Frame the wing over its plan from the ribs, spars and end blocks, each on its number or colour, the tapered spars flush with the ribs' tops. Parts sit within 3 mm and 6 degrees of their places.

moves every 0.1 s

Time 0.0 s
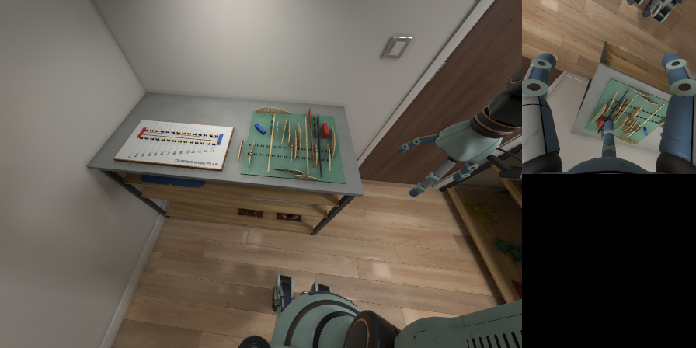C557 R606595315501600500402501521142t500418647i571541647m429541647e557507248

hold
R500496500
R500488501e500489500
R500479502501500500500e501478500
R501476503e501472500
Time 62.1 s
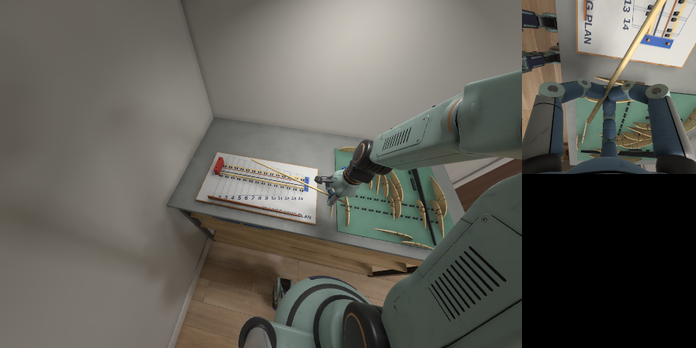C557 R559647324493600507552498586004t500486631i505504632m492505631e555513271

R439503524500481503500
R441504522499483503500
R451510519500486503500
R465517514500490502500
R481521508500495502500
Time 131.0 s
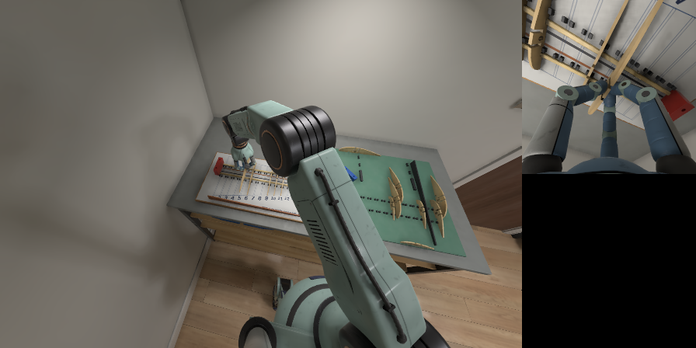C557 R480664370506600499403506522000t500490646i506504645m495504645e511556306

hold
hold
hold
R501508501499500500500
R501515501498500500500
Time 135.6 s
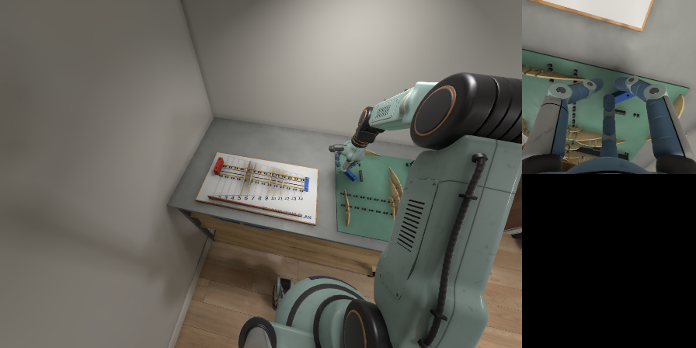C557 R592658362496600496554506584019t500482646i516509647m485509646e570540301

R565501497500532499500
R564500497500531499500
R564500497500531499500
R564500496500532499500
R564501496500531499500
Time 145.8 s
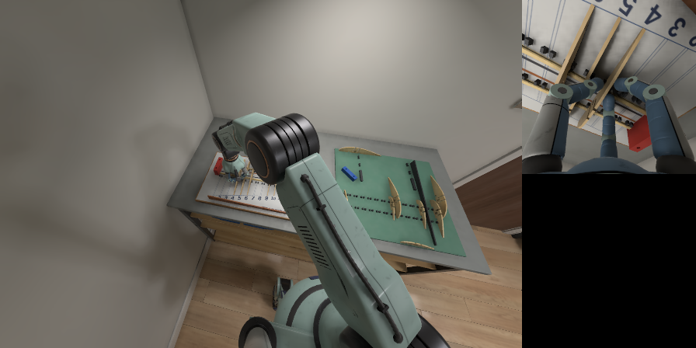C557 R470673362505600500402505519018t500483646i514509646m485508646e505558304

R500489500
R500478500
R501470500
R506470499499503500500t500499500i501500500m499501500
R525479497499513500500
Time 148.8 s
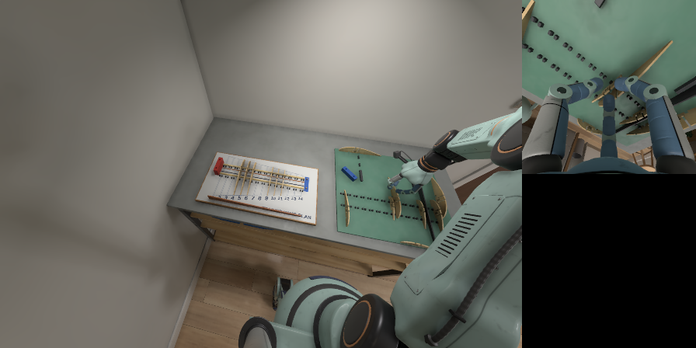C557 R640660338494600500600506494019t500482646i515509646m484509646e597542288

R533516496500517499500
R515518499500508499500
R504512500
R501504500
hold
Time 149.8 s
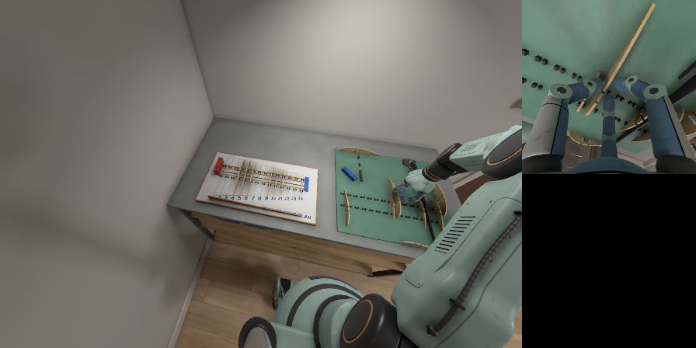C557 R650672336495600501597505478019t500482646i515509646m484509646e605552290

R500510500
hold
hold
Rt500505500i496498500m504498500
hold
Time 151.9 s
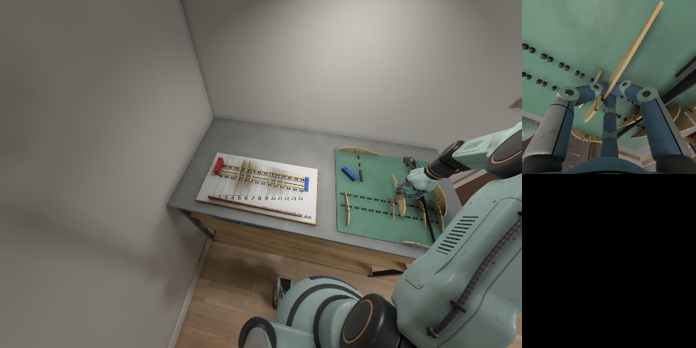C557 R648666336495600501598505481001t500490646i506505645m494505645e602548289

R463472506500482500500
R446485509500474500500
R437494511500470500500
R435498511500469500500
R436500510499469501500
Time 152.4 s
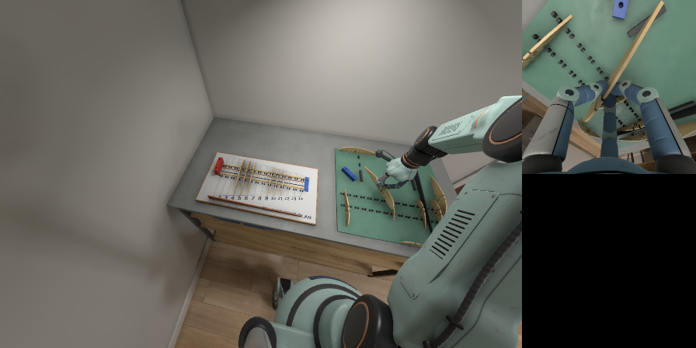C557 R620658341496600499596504527001t500490646i506505645m494505645e586536290

R436500510499468501500
R435500511500468501500
R435500510500469501500
R435500510500469501500
R436500510500469501500
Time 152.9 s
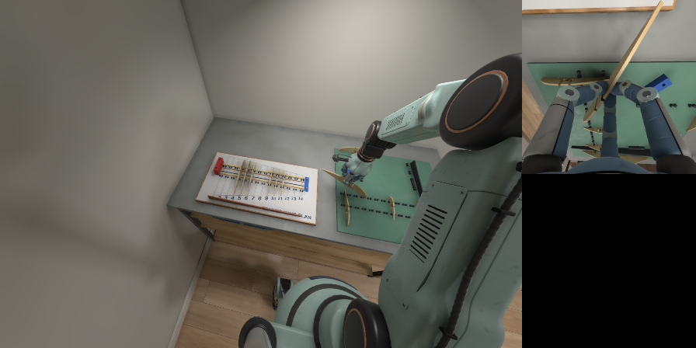C557 R585658347497600496564505577001t500490646i506505645m494505645e568531294

R435500511500469501500
R435500510500469500500
R436500510500469500500
R436500510500469501500
R435500510500469501500
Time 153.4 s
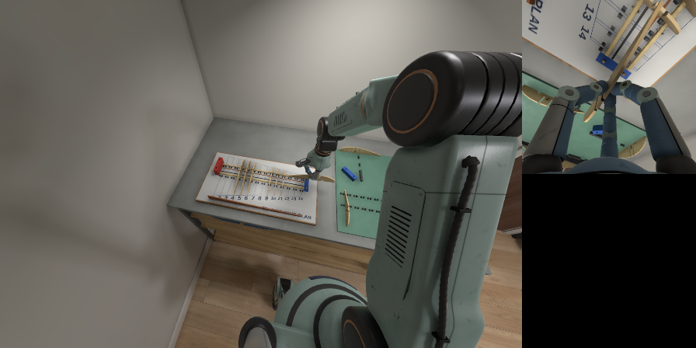C557 R549658354500600495509505599001t500490646i506505645m494505645e550532297

R436500510500469501500
R435500511500469501500
R436500510500469501500
R437500510500469501500
R435500510500469500500
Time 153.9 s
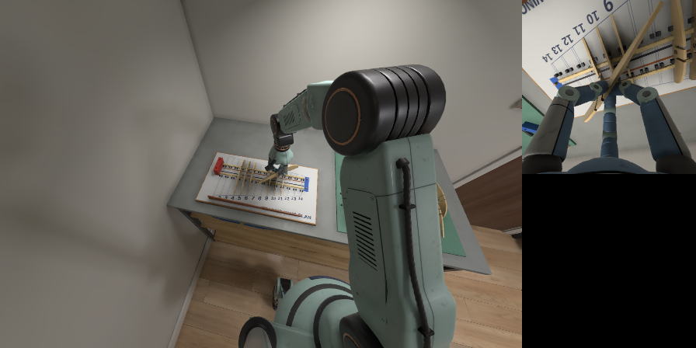C557 R514658360503600496452505588001t500490646i506505645m494505645e531537300

R436500510500469500500
R435500511500468501500
R435500511500469501500
R437501510501470501500
R440504509501471501500
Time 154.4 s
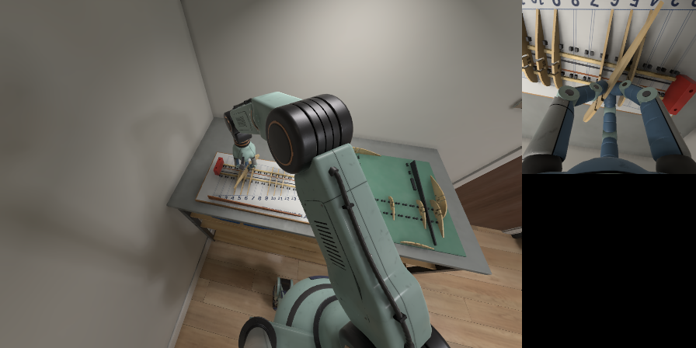C557 R479658366505600498411506546001t500490646i506505644m494505645e512550303

R449507507500475501500
R468513505500484501500
R487517502
R497512501501499500500
R500505500
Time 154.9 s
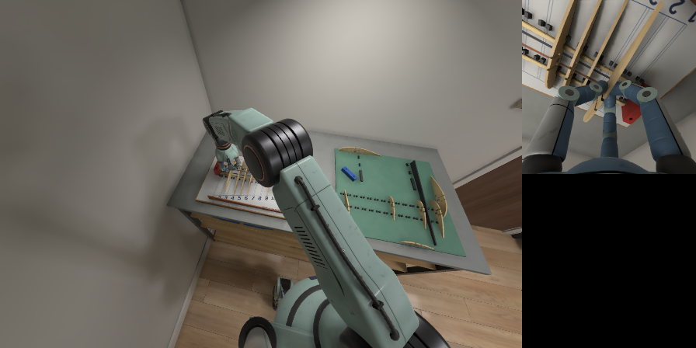C557 R464664368505600499403506522001t500490646i506505644m494505645e503562304

hold
R501500500500500501500
hold
hold
R500508500501500499500
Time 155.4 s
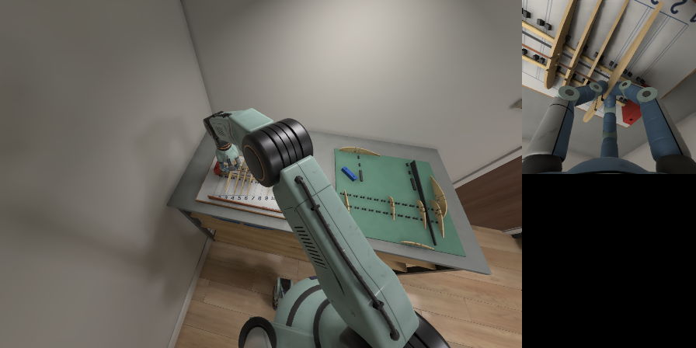C557 R464664368505600499403505522001t500490646i506505644m494505645e503562304

R500515500
R500514500
R501510500
R501508500
R500507500
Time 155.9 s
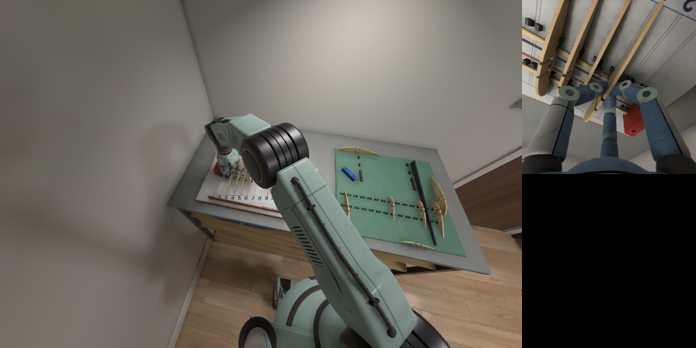C557 R464671368506600500403506522001t500490646i506505645m494505645e503565305

R499505500
R500504500
hold
hold
hold
Rt500513493i487491491m513491491
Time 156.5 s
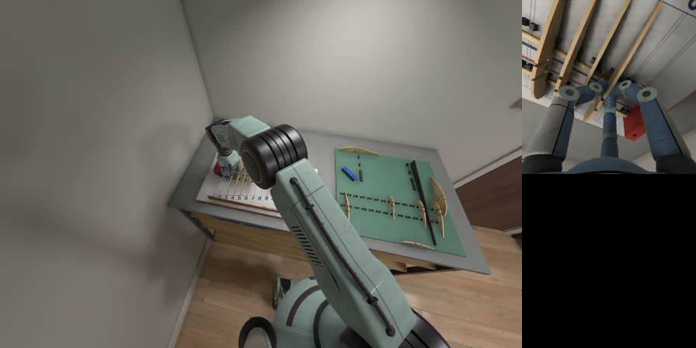C557 R464672368506600500403505522001t500491646i506505644m494505645e502566306

Rt500506496i495495496m505495496
Rt500498500i504500501m496500501
Rt500495501i507502502m493502502
Rt500495501i508503502m492502502
Ri507502502m493502502
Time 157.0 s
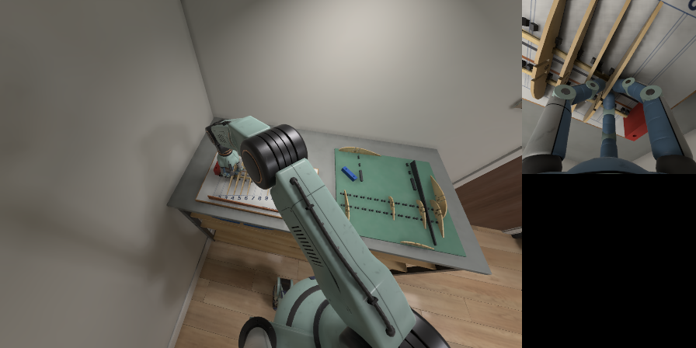C557 R464672368506600500403506522013t500485647i512507646m487507646e502566306

Rt500499500i502501501m498501501
hold
hold
R500489500
R500477500
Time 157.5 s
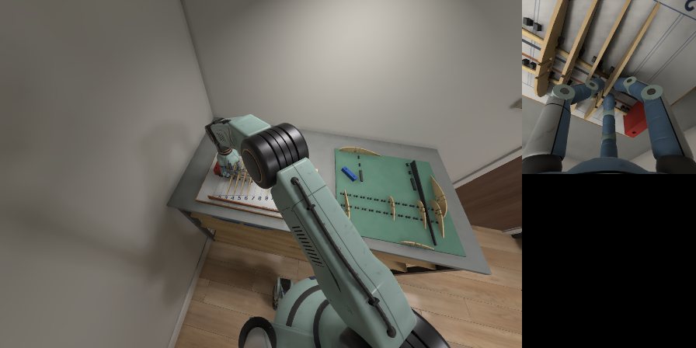C557 R464669368506600500403506522015t500484647i514508647m486508647e503565305

R499469500
R503469499t500498500i502501500m498501500
R522476495501500499500
R542487491t500498500
R556494488501500500500
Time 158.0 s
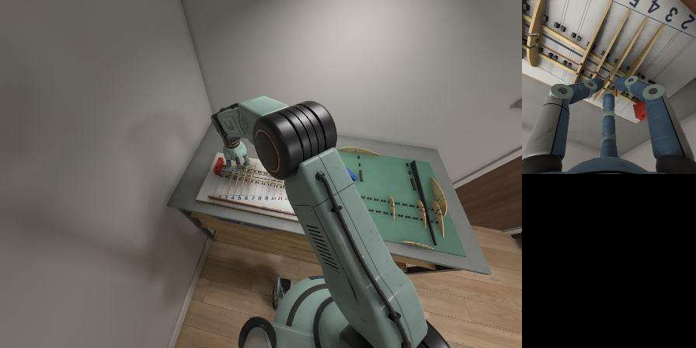C557 R476657366506600502403506522019t500483647i515509647m485509647e509551302

R562498486501500500500
R565500485501500499500
R564500485501500499500
R564500486501500499500
R565500486502500499500
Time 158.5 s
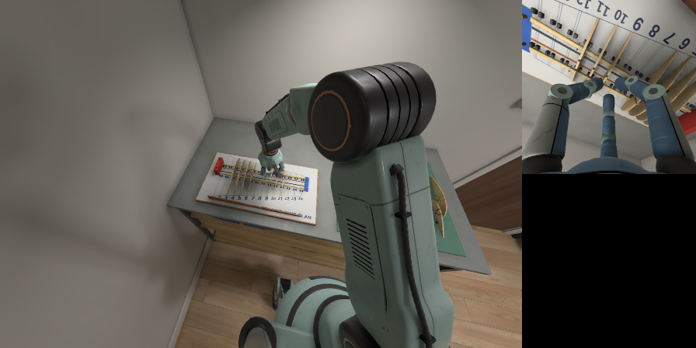C557 R512657357506600505403505522019t500482647i515509647m485509647e527535297

R564500486
R564499485501500499500
R564500485501500499500
R564500486502500499500
R564500486
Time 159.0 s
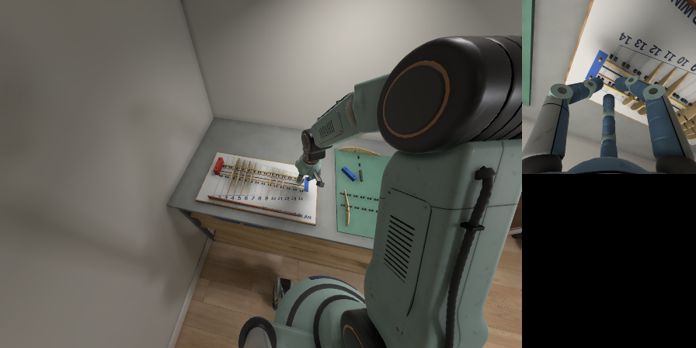C557 R547657349507599508402505522019t500482647i515509647m485509647e545526291

R564500485501500499500
R564500486501500499500
R565500486502500498500
R564500486
R564499485501500499500
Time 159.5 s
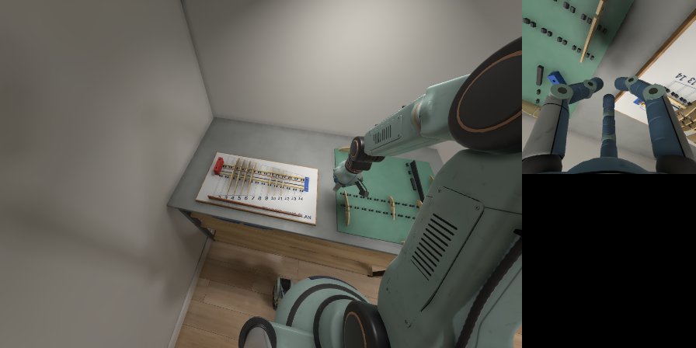C557 R582657340508599511402505522019t500482647i515509647m485509647e562523286

R564500485502500499500
R565500486
R564500486501500499500
R564500486502500499500
R565502486
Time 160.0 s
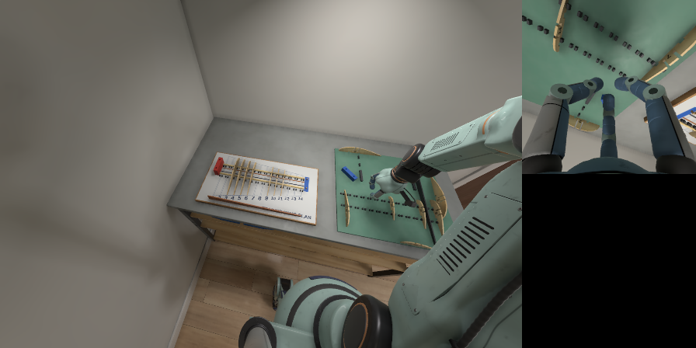C557 R617657332508599514403505522019t500482647i515509647m485509647e579525281

R563505486501500499500
R555515488502500499500
R545525490
R527527494
R512524498
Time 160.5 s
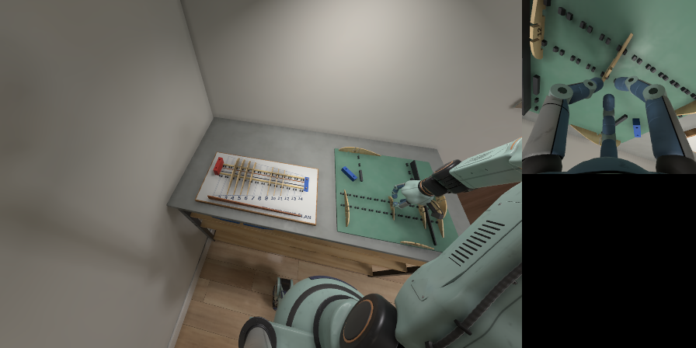C557 R640667326508598516402505522019t500482647i515509647m485509647e596535281

R502514500
hold
R499500500
hold
R500501500
R500508500
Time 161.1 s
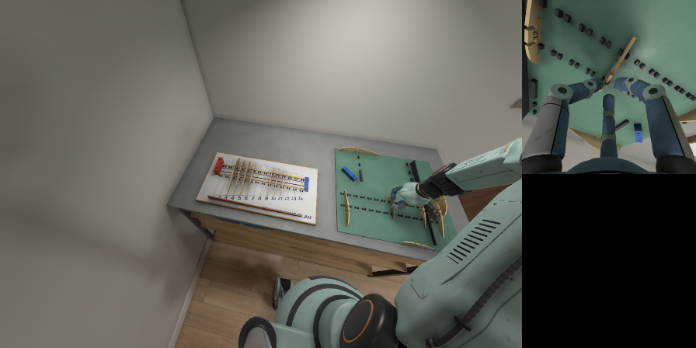C557 R641670326509598516403505522019t500482647i515509647m485509647e598537283

R499515500
R500517500
R500515500
R500509500
hold
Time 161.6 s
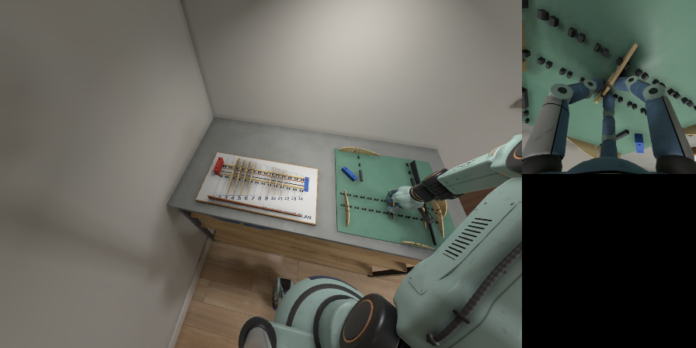C557 R641677326509598516403505522019t500482647i515509647m485508647e600542285

hold
Rt500506500i495497500m505498500
hold
Rt500506500i494497500
Rt500506499i494497499m506497499
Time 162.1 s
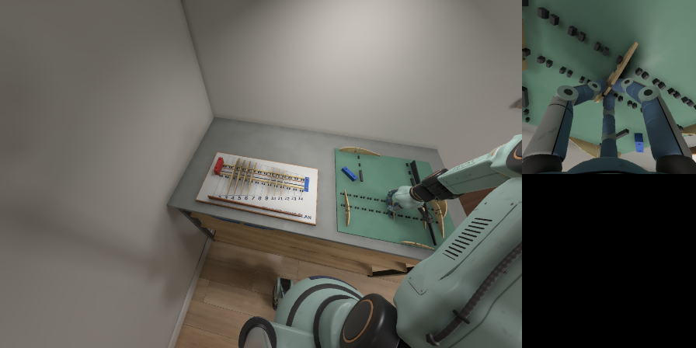C557 R641677326509598516402505522010t500488647i510506647m486508648e600542285

Rt500502500i494497499m506497499
Rt500500499i499499499m507496499
Rm507496499
Rm506496499
Rt500502499i499498499m502499499
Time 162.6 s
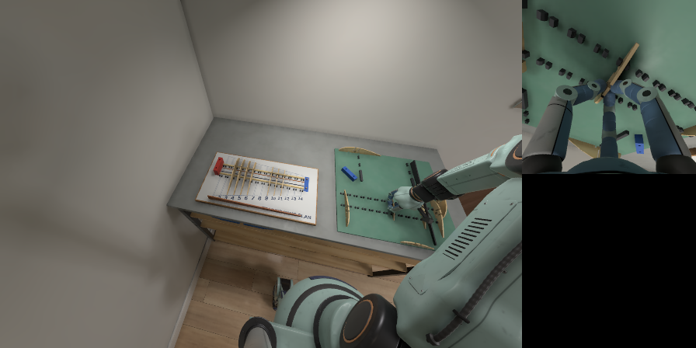C557 R641677326509598516403505522005t500487647i508506646m493505648e600542285

Rt500508497i491494496m507495495
Rt500513493i485490490m514491490
Rt500516491i482489487m517489487
Rt500515492m517489487
hold
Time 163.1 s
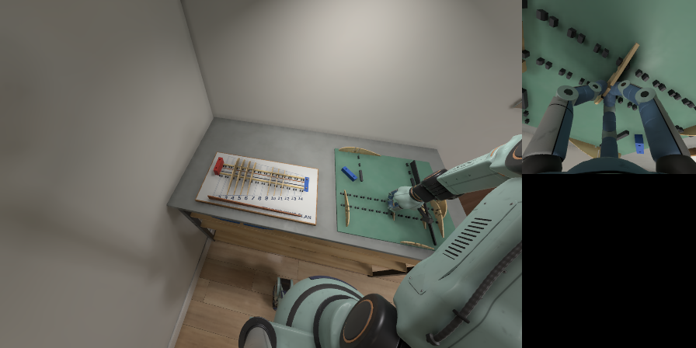C557 R641677326509598516403505522000t500489646i505504645m494504646e600542285

hold
R500489500
R500477500
R497467500
R492464501
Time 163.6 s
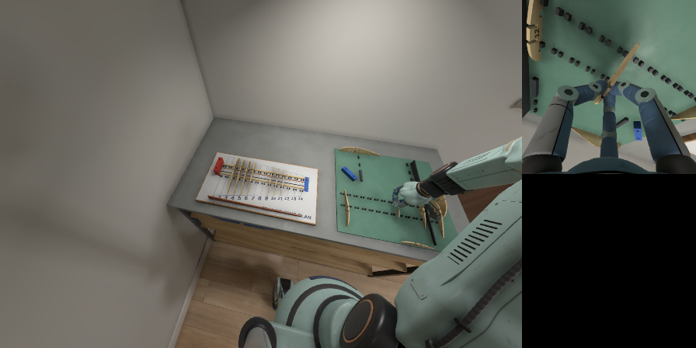C557 R640666326509598516403505522000t500489646i505504645m494504646e597536282

R474468507
R455475513
R442486517
R437496519
R436500519
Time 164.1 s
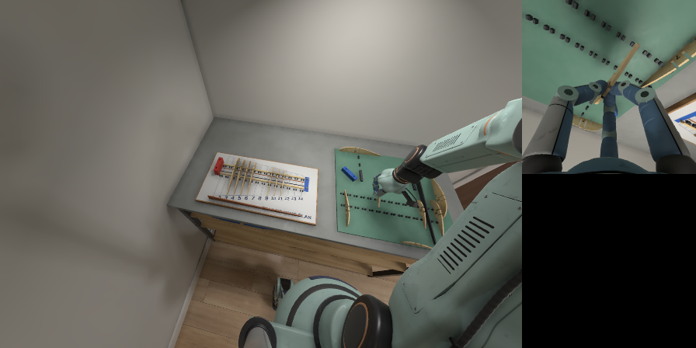C557 R613658335509598516403506522000t500489646i505504645m494504646e580526282

R436500519
R437500518
R436500518
R435500518500501501500
R435500518
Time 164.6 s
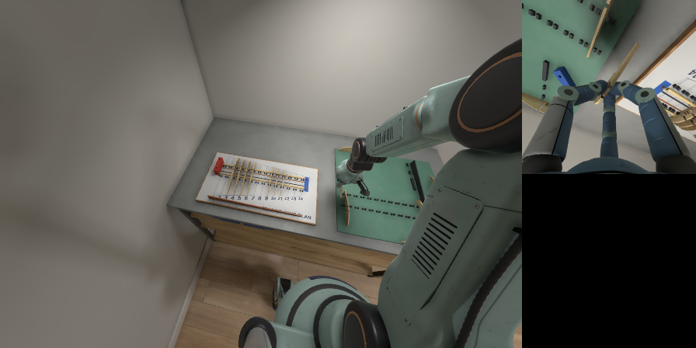C557 R578657345509598516403506522000t500489646i505504645m494504646e563524287

R436501519
R438502518
R443509517
R451516514501500501500
R469520509
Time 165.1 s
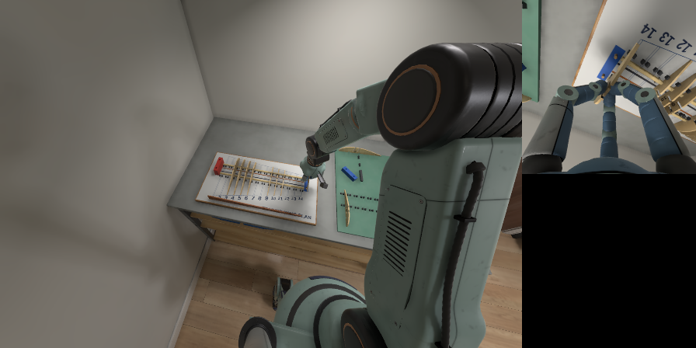C557 R548662354509598516403505522000t500489646i505504645m494504646e547528294

R486520504
R496514501
hold
R500501500
hold
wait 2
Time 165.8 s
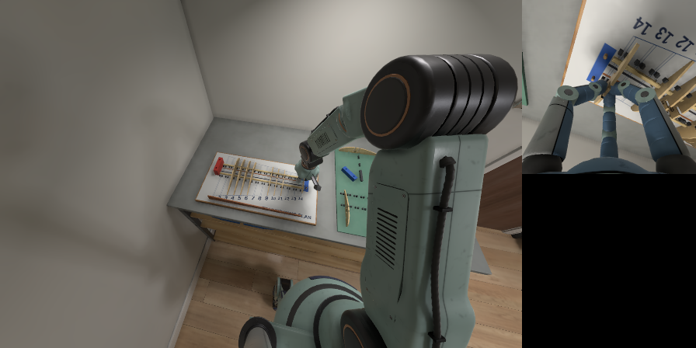C557 R545667355509598516403505522000t500489646i505504645m494504646e545532298

R500507501
R500514501499499500500
R500514501
R500510501
R500508499
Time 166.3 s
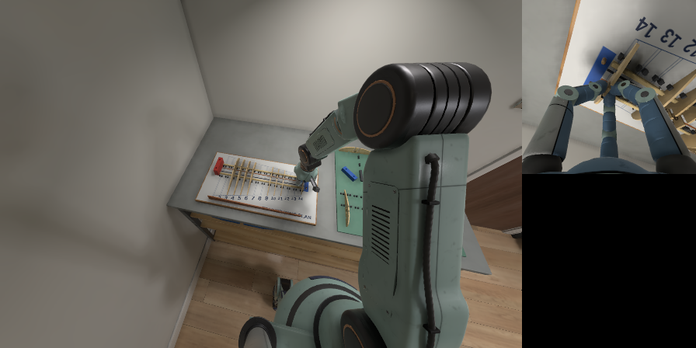C557 R545672355508598515402505522000t500489646i505504645m494504646e545536301

R500507499
R500505500
R500503501
hold
hold
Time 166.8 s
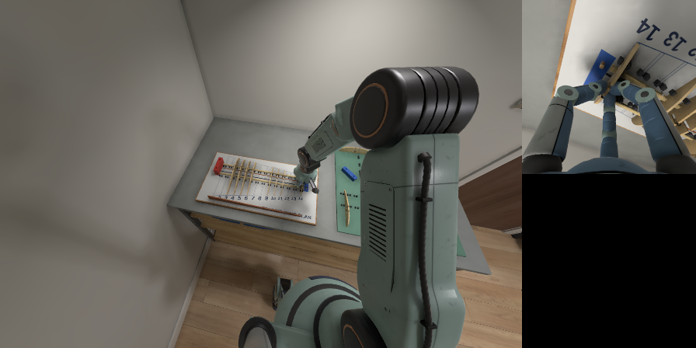C557 R545675355508598516402505522000t500489646i505504645m494504646e545538302

hold
Rt500507497i492495495m509494495
Rt500501500i499500500m501500500
Rt500498500i502501500m498501500
Rt500496499i503502499m497502499
Rt500497499i503501499
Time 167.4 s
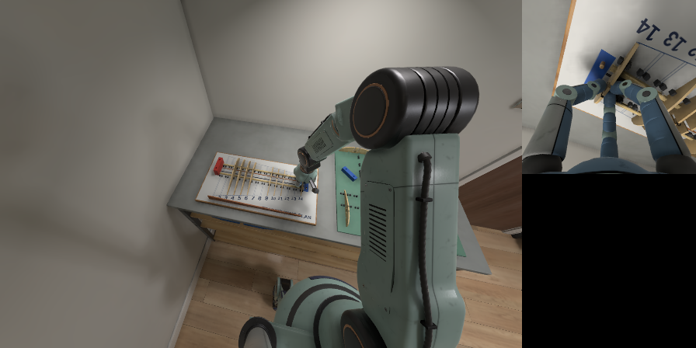C557 R545675355508598516402505522005t500487647i507506646m492506646e544538302

hold
Rt500501500i503501501m497501501
Rt500501500i503501501m497501501
Rt500500501m497501501
Ri502501501m497501501
Rm496501501
hold
Rm496501501
R500495500
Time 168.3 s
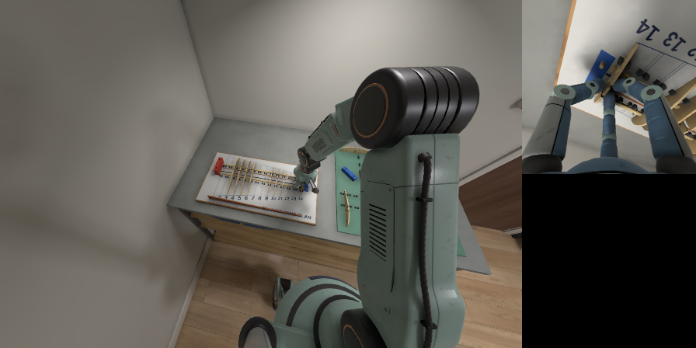C557 R545675355508598516402505522012t500485647i512508646m489507646e544538302

R500484500m496501502
R507474496500503500500t500497500i503501500m496502501
R518467488499508500500m498501500
R532472479499514501500i503501500
R545485471498520501500
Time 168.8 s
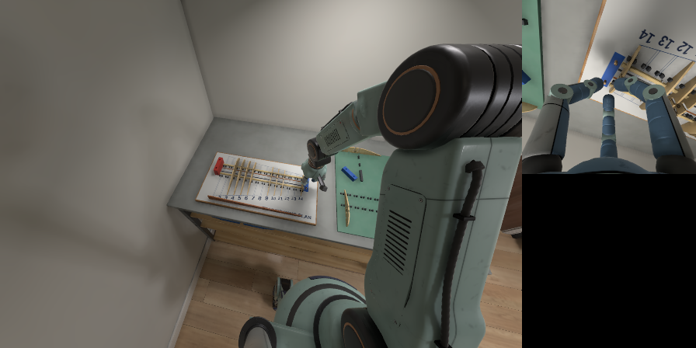C557 R553662350509599514406504533019t500482647i515509646m484509647e549528293

R553496467497523501500
R555500465497524501500
R556500464497525501500
R555500464497525501500
R556500464497525501500
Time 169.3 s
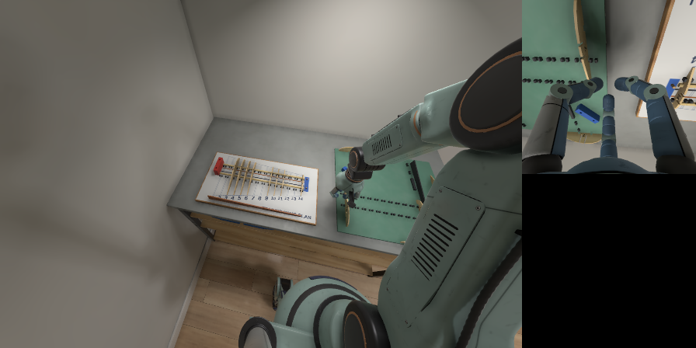C557 R583661330511599505430504571020t500482647i515509646m484509647e564523285

R556500464498524501500
R556500465498524501500
R556500465498525502500
R556500465498524502500
R557500464499524502500
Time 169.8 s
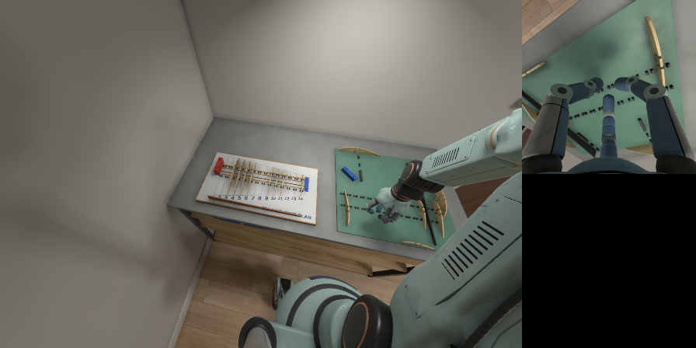C557 R613661310507600498469504595020t500482647i515509646m484509647e581523278

R557501464499525502500
R557500464499525501500
R554503465499524501500
R550507468499521502500
R539513476499516501500
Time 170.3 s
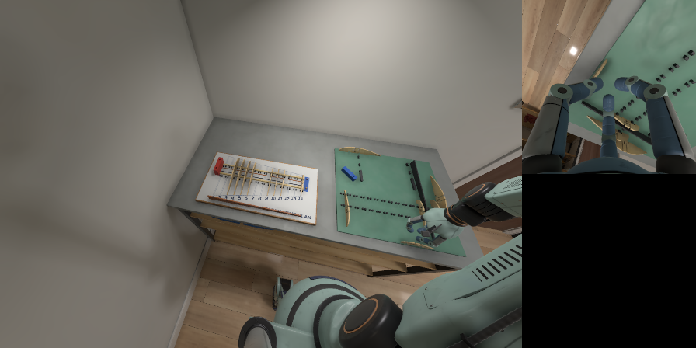C557 R642662290500600495513505599020t500482647i515509646m484509647e599528269

R522519486499510500500
R509517494
R502508499500501500500
hold
hold
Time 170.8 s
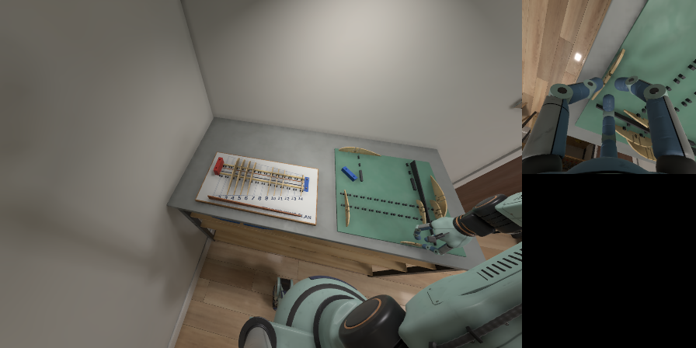C557 R648668286499600495522505597020t500482647i515509646m484509647e605533268

R500500500
R500503500
R500509500
R500514500
R500514500
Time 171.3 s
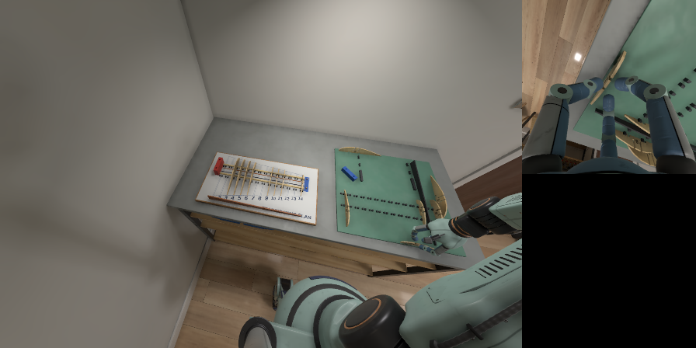C557 R648672286499600495522506597020t500482647i515509646m484509647e607535269

R500512500
R500512500
R500509500
hold
hold
Rt500506500i496498500m505498500
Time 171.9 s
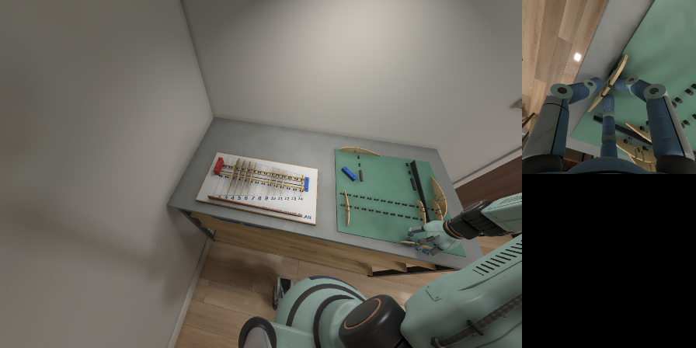C557 R648677286499600495522505597020t500482647i515509646m484509647e609539271

hold
Rt500506500i496498500m505498500
Rt500506500i496498500m505497500
Rt500506500i496497500m505497500
Rt500500499i496497500m503498499
